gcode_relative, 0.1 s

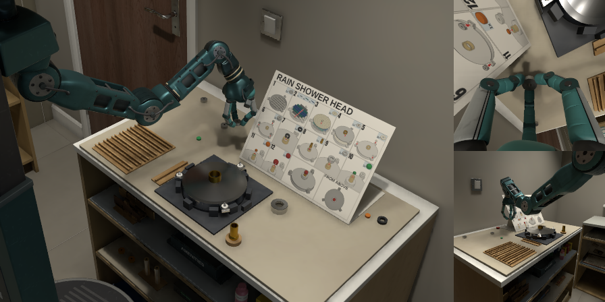R 590 -273 125, 0 -1 -100, -35 94 -1, 19, tips 0 -17 152, 16 9 151, -15 9 151. Base. Camera -702 -1066 1171, 67 43 -61, 56 -83 3

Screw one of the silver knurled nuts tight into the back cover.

G91 G1 X-18.0 Y-14.0 Z-0.1 A0.0 B-0.3 C1.6 S4.1
